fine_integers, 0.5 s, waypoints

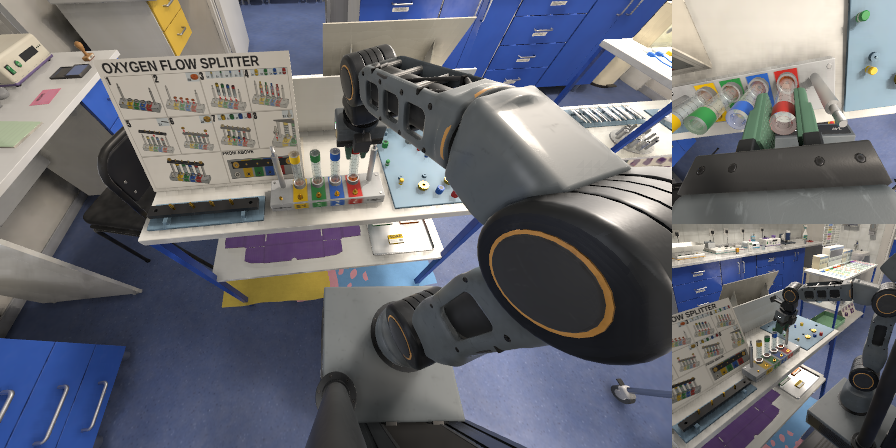R 429 116 136, 27 2 -96, 9 -100 1, 23. Base. Camera 8 166 495, 52 -1 -86, -1 -100 0
42934,11571,13603,-31017,-1487,-4238,2307,0,0,0

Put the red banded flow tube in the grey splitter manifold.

42934,11571,12403,-30991,-1503,-4104,1330,65,4,4
